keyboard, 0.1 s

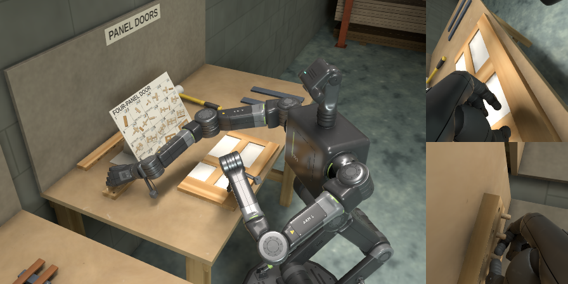R -377 1074 1291, -41 57 71, -87 0 -50, 0, tips 18 35 106, 19 54 108, 7 43 73, -10 40 65, -21 39 58. L 83 1034 1209, -24 96 12, -44 0 -90, 14, tips 15 -26 124, 15 -68 125, 6 -43 74, -10 -40 66, -22 -39 60. Base. Camera 1100, 1 57 82, 100 -1 0

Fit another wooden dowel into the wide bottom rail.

R> d1 r3 middle 0 0 -2 ring 0 0 -2 L> x1
